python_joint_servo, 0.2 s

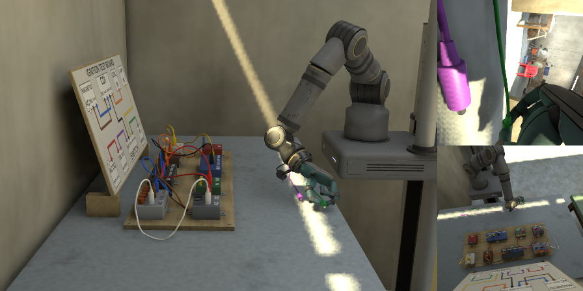R joints -59 49 -23 108 85 77 142, 254 374 21, 3 77 -64, -100 4 0, 3, tips 15 27 90, 15 48 92, 6 37 53. Torso joints 519. Base. Camera 505 1514 470, 1 -97 -26, -100 -1 1
arm.servo_j([-1.029, 0.862, -0.401, 1.890, 1.490, 1.350, 2.487])
arm.gripper.move(0.003)
arm.move_thumb(0.015, 0.027, 0.090)
arm.move_index(0.015, 0.048, 0.092)
arm.move_middle(0.006, 0.037, 0.053)
torso.move(0.519)
base.move(0.000, 0.000, 0.000)

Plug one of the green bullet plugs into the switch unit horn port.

arm.servo_j([-1.032, 0.844, -0.405, 1.900, 1.482, 1.351, 2.495])
arm.gripper.move(0.000)
arm.move_thumb(0.016, 0.042, 0.083)
arm.move_index(0.018, 0.034, 0.083)
